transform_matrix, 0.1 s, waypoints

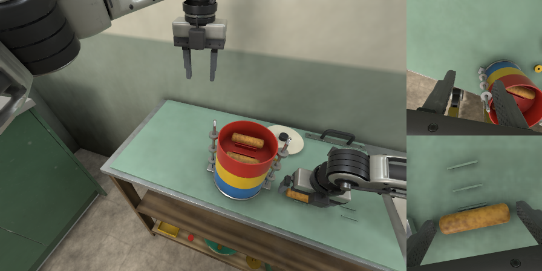R 350 -287 31, 20 -7 -98, -35 -94 0, 110. L 553 6 299, 0 0 -100, -17 -98 0, 50. Base. Head 0 46. Camera 120 0 520, 69 0 -72, 0 -100 0
right matrix: 0.916 -0.349 0.196 0.350 -0.341 -0.937 -0.072 -0.287 0.209 -0.001 -0.978 0.031; gripper: 0.110
left matrix: 0.985 -0.174 0.002 0.553 -0.174 -0.985 0.002 0.006 0.001 -0.002 -1.000 0.299; gripper: 0.050
base: 0.000 0.000 0.000
head: -0.001 0.803

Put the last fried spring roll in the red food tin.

right matrix: 0.917 -0.352 0.188 0.350 -0.345 -0.936 -0.072 -0.288 0.202 0.001 -0.979 0.032; gripper: 0.085
left matrix: 0.983 -0.184 -0.001 0.553 -0.184 -0.983 -0.002 0.006 -0.001 0.002 -1.000 0.299
head: -0.002 0.795
